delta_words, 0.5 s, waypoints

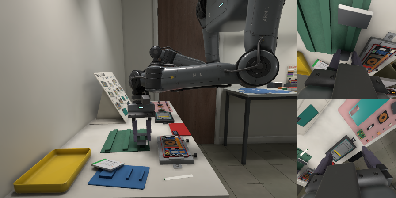R 46 110 1026, 0 100 1, 50 -1 87, 94. L -29 239 586, 1 97 -23, 100 0 3, 37. Base. Camera 273, 0 17 99, 100 3 0

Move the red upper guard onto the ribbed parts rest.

R right 0 tipaway 0 L down 11 away 1 ccw 1 open 15 B500500500
